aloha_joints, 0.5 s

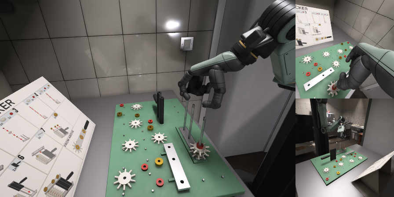R joints -30 -2 130 -35 -103 72, 494 116 208, 23 18 -96, 61 -79 0, 27, tips 22 25 129, 22 88 131, 8 53 89, -13 48 79. Torso joints 816. Base. Camera 631 481 422, 2 -89 -46, -100 0 -4
[-0.529, -0.038, 2.273, -0.617, -1.800, 1.258, 0.23, 0.022, 0.025, 0.129, 0.022, 0.088, 0.131, 0.008, 0.053, 0.089, -0.013, 0.048, 0.079, 0.816, 0.000, 0.000, 0.000]

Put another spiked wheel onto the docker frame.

[-0.191, 0.039, 2.187, -0.467, -1.664, 1.052, 0.23, 0.022, 0.025, 0.129, 0.022, 0.088, 0.130, 0.008, 0.052, 0.089, -0.013, 0.049, 0.079, 0.816, 0.000, 0.000, 0.000]
